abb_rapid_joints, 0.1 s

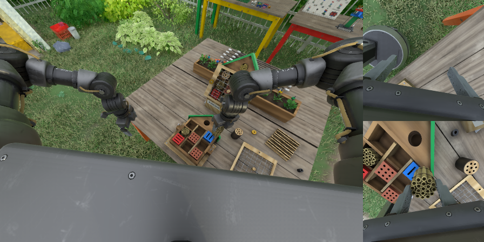R joints 91 21 -116 118 -67 -11 -22, 417 -158 194, 0 0 -100, 44 -90 0, 51. L joints 88 48 -123 121 -60 -17 72, 391 325 160, 0 0 -100, 100 7 0, 110. Torso joints 839. Base. Camera 115 8 777, 48 6 -88, 12 -99 0
T_ROB_R: MoveAbsJ [90.7,21.2,-116.0,117.6,-66.6,-11.0,-22.1], vmax, fine, tool0;
T_ROB_R: g_MoveTo 50.9;
T_ROB_L: MoveAbsJ [88.4,48.2,-122.5,120.8,-60.4,-17.4,72.1], vmax, fine, tool0;
T_ROB_L: g_MoveTo 110.0;
Set_torso [839.3];
Set_base [0.0,0.0,0.0];

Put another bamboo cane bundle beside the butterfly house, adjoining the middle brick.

T_ROB_R: MoveAbsJ [89.7,13.8,-113.7,110.8,-67.7,-8.5,-15.6], vmax, fine, tool0;
T_ROB_R: g_MoveTo 41.0;
T_ROB_L: MoveAbsJ [88.4,48.2,-122.5,120.7,-60.4,-17.4,72.0], vmax, fine, tool0;
Set_base [-0.2,0.0,0.0];
